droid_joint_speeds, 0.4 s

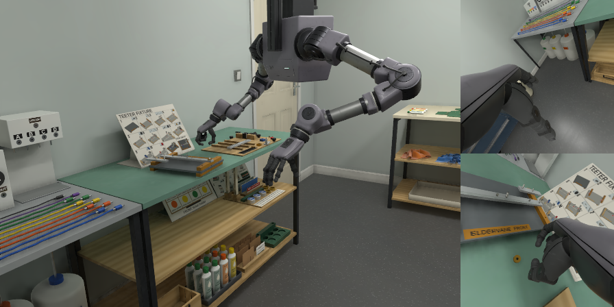R joints -48 48 121 -1 -40 58, 280 -430 70, -1 0 -100, 98 -21 -1, 14, tips 16 26 109, 23 67 109, 5 44 74, -11 40 66, -27 38 59. L joints -47 62 130 7 -43 56, 321 388 133, 0 0 -100, -100 0 0, 96, tips 15 12 123, 26 -105 124, 5 -106 125, -16 -106 122, -40 -102 103. Torso joints 638. Base. Camera 956 1407 541, -39 -88 -26, -91 42 -4

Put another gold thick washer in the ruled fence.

[0.33, -0.59, -0.33, 0.10, 0.08, -0.69, 0.85, 0.000, 0.000, 0.000, 0.000, 0.000, 0.000, 0.000, 0.000, 0.000, 0.000, 0.000, 0.000, 0.000, 0.000, 0.000, 0.07, -0.12, 0.02, 0.08, -0.06, -0.17, 0.00, 0.000, 0.000, 0.000, 0.000, 0.000, 0.000, 0.000, 0.000, 0.000, 0.000, 0.000, 0.000, 0.000, 0.000, 0.000, 0.001, 0.000, 0.000, 0.000]
